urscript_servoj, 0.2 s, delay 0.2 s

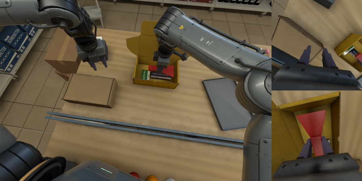R joints 108 -5 -119 62 -72 30 54, 572 10 953, 0 0 -100, -98 -21 0, 35. L joints 135 49 -125 117 -78 26 11, 430 279 1040, -1 -1 -100, 64 -77 0, 40. Torso joints 358. Base. Camera 213 19 1466, 34 12 -93, 34 -94 0
servoj([1.8859, -0.0788, -2.0690, 1.0769, -1.2527, 0.5239, 0.9456]) # right
rq_move(159) # right
servoj([2.3579, 0.8530, -2.1902, 2.0415, -1.3545, 0.4535, 0.2003]) # left
rq_move(145) # left
set_torso([0.358])
set_base([0.000, 0.000, 0.0000])

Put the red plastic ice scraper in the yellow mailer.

servoj([1.7898, -0.0843, -2.0883, 1.0588, -1.1964, 0.4504, 0.9603]) # right
rq_move(172) # right
